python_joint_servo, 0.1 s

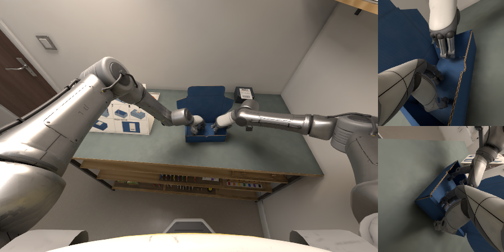R joints 54 53 -78 96 74 -36 -46, 656 -203 35, 34 -14 -93, -3 99 -16, 40, tips 15 30 134, 25 86 135, 7 85 135, -11 43 72. L joints 88 18 -137 75 -9 -12 137, 648 -53 18, 0 0 -100, -72 69 0, 46, tips 14 -23 133, 26 -88 135, 6 -82 135, -11 -44 70. Torso joints 868. Base. Head 0 50. Camera 130 -1 701, 64 0 -77, 0 -100 0
right.servo_j([0.943, 0.919, -1.359, 1.679, 1.288, -0.633, -0.797])
right.gripper.move(0.040)
right.move_thumb(0.015, 0.030, 0.134)
right.move_index(0.025, 0.086, 0.135)
right.move_middle(0.007, 0.085, 0.135)
right.move_ring(-0.011, 0.043, 0.072)
left.servo_j([1.541, 0.316, -2.383, 1.315, -0.156, -0.213, 2.400])
left.gripper.move(0.046)
left.move_thumb(0.014, -0.023, 0.133)
left.move_index(0.026, -0.088, 0.135)
left.move_middle(0.006, -0.082, 0.135)
left.move_ring(-0.011, -0.044, 0.070)
torso.move(0.868)
base.move(0.000, 0.000, 0.000)
head.move(0.000, 0.880)

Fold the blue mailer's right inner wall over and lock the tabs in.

right.servo_j([0.944, 0.919, -1.360, 1.671, 1.296, -0.636, -0.808])
right.gripper.move(0.038)
right.move_thumb(0.015, 0.031, 0.134)
right.move_index(0.026, 0.086, 0.135)
right.move_middle(0.007, 0.085, 0.136)
right.move_ring(-0.010, 0.043, 0.071)
left.servo_j([1.526, 0.305, -2.391, 1.295, -0.154, -0.198, 2.394])
left.gripper.move(0.050)
left.move_thumb(0.013, -0.019, 0.134)
left.move_index(0.026, -0.085, 0.135)
left.move_middle(0.007, -0.084, 0.136)
torso.move(0.867)
